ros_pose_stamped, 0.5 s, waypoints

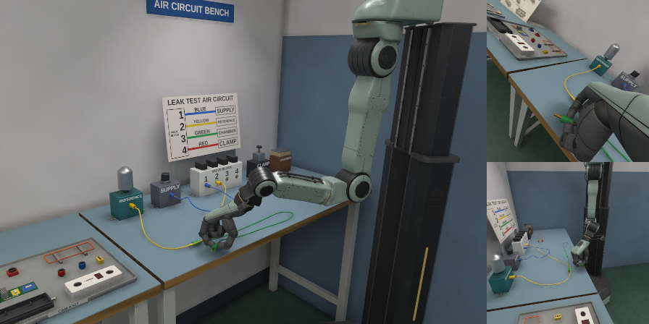R 555 85 835, 8 12 -99, 84 -55 0, 0, tips 22 43 127, 25 68 130, 8 53 77, -13 50 68. Base. Camera 616 1113 1413, -13 -95 -28, -99 12 3
pose: {position: {x: 0.5548, y: 0.0853, z: 0.8353}, orientation: {x: -0.877, y: -0.474, z: -0.061, w: 0.034}}
gripper: {position: 0.0000}
thumb: {thumb_x: 0.0217, thumb_y: 0.0426, thumb_z: 0.1273}
index: {index_x: 0.0247, index_y: 0.0683, index_z: 0.1296}
middle: {middle_x: 0.0083, middle_y: 0.0528, middle_z: 0.0765}
ring: {ring_x: -0.0134, ring_y: 0.0503, ring_z: 0.0682}
base: {forward: 0.0000, left: 0.0000, turn_left: 0.000}

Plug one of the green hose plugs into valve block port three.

pose: {position: {x: 0.5182, y: -0.0316, z: 0.8813}, orientation: {x: -0.960, y: -0.263, z: -0.067, w: 0.066}}
gripper: {position: 0.0006}
thumb: {thumb_x: 0.0270, thumb_y: 0.0698, thumb_z: 0.1101}
index: {index_x: 0.0307, index_y: 0.0420, index_z: 0.1110}
middle: {middle_x: 0.0083, middle_y: 0.0532, middle_z: 0.0760}
ring: {ring_x: -0.0133, ring_y: 0.0506, ring_z: 0.0675}
base: {forward: 0.0001, left: 0.0000, turn_left: 0.000}
